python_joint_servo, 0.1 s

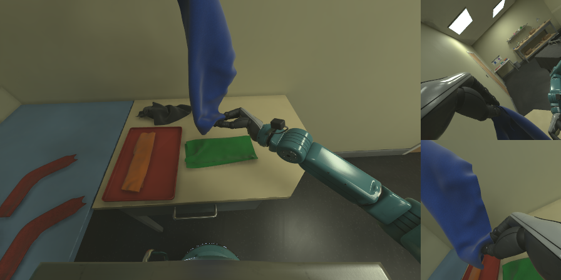R joints 35 41 -47 118 41 -23 94, 480 -19 1024, 2 98 -18, 100 -3 -4, 0, tips 15 41 125, 22 50 125, 5 46 125. L joints 124 17 -73 43 138 -81 -41, 534 36 1385, 2 -44 -90, -10 89 -44, 0, tips 15 -37 126, 21 -50 126, 3 -51 126. Torso joints 311. Base. Head 0 52. Camera 143 0 1360, 62 0 -78, 0 -100 0
right.servo_j([0.608, 0.713, -0.818, 2.058, 0.711, -0.395, 1.641])
right.gripper.move(0.000)
right.move_thumb(0.015, 0.041, 0.125)
right.move_index(0.022, 0.050, 0.125)
right.move_middle(0.005, 0.046, 0.125)
left.servo_j([2.167, 0.300, -1.276, 0.746, 2.416, -1.421, -0.713])
left.gripper.move(0.000)
left.move_thumb(0.015, -0.037, 0.126)
left.move_index(0.021, -0.050, 0.126)
left.move_middle(0.003, -0.051, 0.126)
torso.move(0.311)
base.move(0.000, 0.000, 0.000)
head.move(0.000, 0.900)

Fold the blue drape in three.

right.servo_j([0.663, 0.771, -0.774, 2.124, 0.776, -0.493, 1.685])
right.move_thumb(0.018, 0.069, 0.112)
right.move_index(0.018, 0.031, 0.117)
right.move_middle(0.005, 0.038, 0.120)
left.servo_j([2.168, 0.322, -1.289, 0.757, 2.395, -1.408, -0.678])
left.move_thumb(0.019, -0.069, 0.112)
left.move_index(0.019, -0.031, 0.117)
left.move_middle(0.005, -0.042, 0.120)
head.move(0.001, 0.899)
